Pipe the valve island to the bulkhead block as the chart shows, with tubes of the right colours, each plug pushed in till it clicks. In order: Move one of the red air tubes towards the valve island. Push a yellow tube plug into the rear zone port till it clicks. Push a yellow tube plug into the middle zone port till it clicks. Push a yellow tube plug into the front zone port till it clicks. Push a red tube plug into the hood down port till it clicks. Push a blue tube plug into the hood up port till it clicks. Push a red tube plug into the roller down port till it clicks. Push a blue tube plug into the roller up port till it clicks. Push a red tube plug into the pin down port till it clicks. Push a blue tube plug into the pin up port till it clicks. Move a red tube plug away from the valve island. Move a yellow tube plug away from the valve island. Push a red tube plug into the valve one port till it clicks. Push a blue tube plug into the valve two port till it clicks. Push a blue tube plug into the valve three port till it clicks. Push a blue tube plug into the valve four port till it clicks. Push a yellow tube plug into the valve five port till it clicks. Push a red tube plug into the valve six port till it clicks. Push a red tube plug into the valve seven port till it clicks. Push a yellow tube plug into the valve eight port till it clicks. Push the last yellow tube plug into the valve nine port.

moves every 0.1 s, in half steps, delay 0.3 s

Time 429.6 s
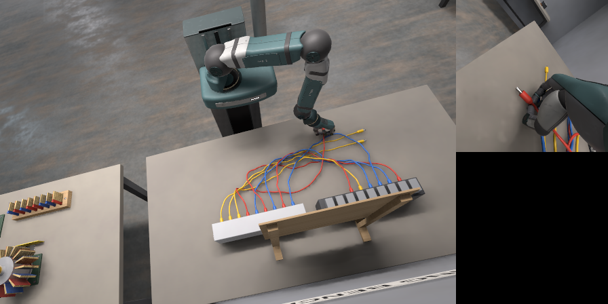C562 R565796406500599484600500498000t518537606i519557608m507543574e539656410

Ri501496500
Ri501496500
Ri501496500
Ri500496499
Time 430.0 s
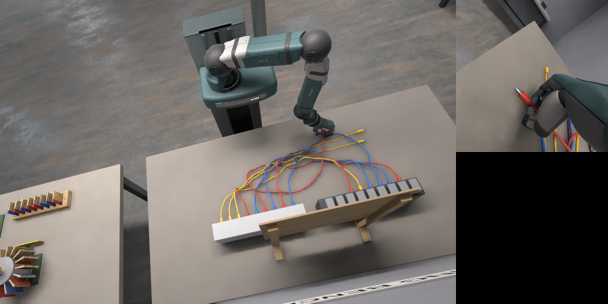C562 R565796406500599484600500498000t518534606i519553607m507543574e539656410

Ri500496499
Rt500504499i500498499m500500499
Rt500507497i501495497m500500497
Rt500510495i501492495
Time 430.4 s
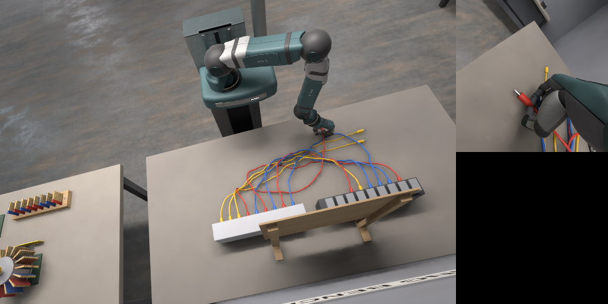C562 R565796406500599484600500498000t518533607i520551608m507543574e539656410

Rm500500497
Rm500500497
Ri498493497m500500497
Rm500500497
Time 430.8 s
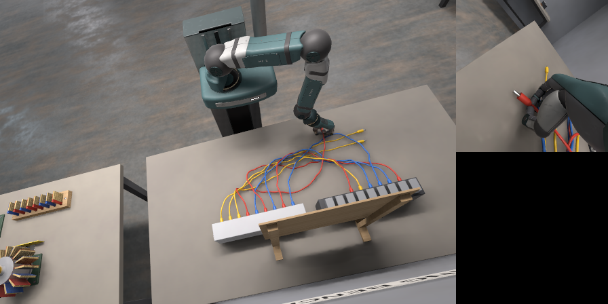C562 R565796406500599484600500498000t518535606i520551607m507543572e539656410

Rm500500497
Rm500500497
R499504498m500500497
R500498500500500500500m500500497
